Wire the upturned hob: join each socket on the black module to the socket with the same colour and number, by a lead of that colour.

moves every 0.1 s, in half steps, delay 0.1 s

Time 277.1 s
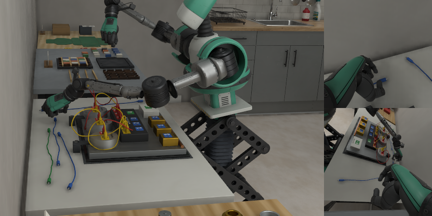C517 R449604839511597520489521403012t518528607i518566608m506544575r490540566l479539560e507589890 L395665748487585552597500524012t518472606i517434608m507457574r490459566l478461560e502619692

hold
hold
L501500498
hold
L501502503
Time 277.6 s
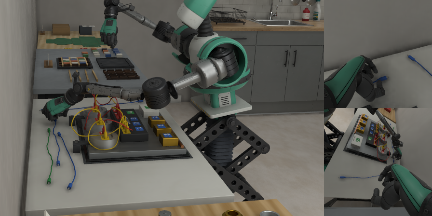C517 R448605840511597520489521403012t518528607i518566608m506544575r490540566l479539560e507590891 L395667748487585551597500525012t518472606i517434608m507457574r490459566l478461560e502619692

L500504504
L499506506
L499506506
L499506506501500498500
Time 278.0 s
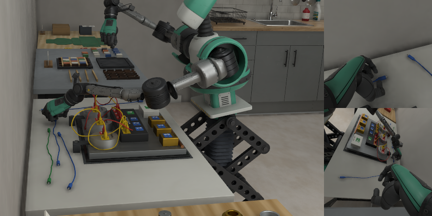C517 R448605840511597520489521403012t518528607i518566608m506544575r490540566l479539560e507590891 L395668749487585551597500525012t518472606i517434608m507457574r490459566l478461560e502620694

L499506506
L500508504
L501510503
L500510500
